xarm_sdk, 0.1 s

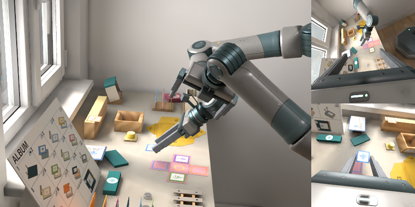R 658 -236 67, 65 -31 -70, -43 -90 -1, 53. L 656 57 338, -7 -73 -68, -84 41 -36, 128. Base. Camera 1131 1141 784, -29 -89 -36, -95 29 6
right.set_servo_cartesian([657.9, -236.1, 67.0, -179.5, -45.9, -26.0])
right.set_gripper_position(354)
left.set_servo_cartesian([655.8, 56.6, 337.9, -151.7, -39.7, -135.2])
left.set_gripper_position(850)
base.move(0.0, 0.0, 0.0)

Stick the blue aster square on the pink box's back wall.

right.set_servo_cartesian([640.6, -197.6, 43.6, -179.6, -45.3, -26.5])
right.set_gripper_position(328)
left.set_servo_cartesian([655.9, 56.9, 338.1, -151.6, -39.7, -135.3])
